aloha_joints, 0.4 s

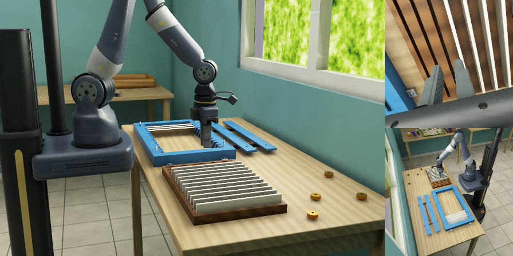R joints 24 29 109 0 41 -23, 384 -142 90, 0 0 -100, -1 -100 0, 18. Torso joints 524. Base. Camera 5 -1312 448, 27 93 -24, 96 -28 0
[0.414, 0.515, 1.904, 0.002, 0.720, -0.409, 0.16, 0.524, 0.000, 0.000, 0.000]

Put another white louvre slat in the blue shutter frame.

[0.455, 0.609, 1.897, 0.003, 0.633, -0.451, 0.16, 0.524, 0.000, 0.000, 0.000]
